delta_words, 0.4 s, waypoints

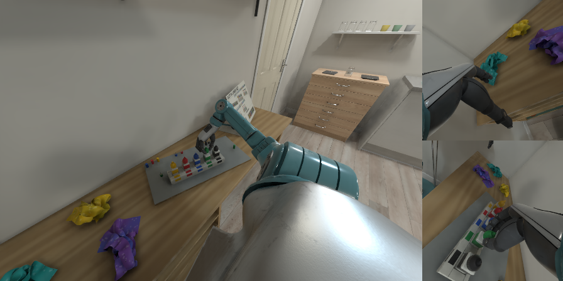R -23 472 531, 0 100 0, -87 0 -49, 19, tips 15 29 124, 24 61 125, 6 64 126. L -352 456 -90, 5 100 -3, 86 -6 -50, 96, tips 15 12 123, 21 -106 124, 4 -106 125. Base. Head -60 38. Camera 1370, 0 61 79, 100 0 0

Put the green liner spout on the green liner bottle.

R right 1 down 8 cw 5 close 15t500505499i499498500m500496499 L up 1 tipaway 0 B500499500
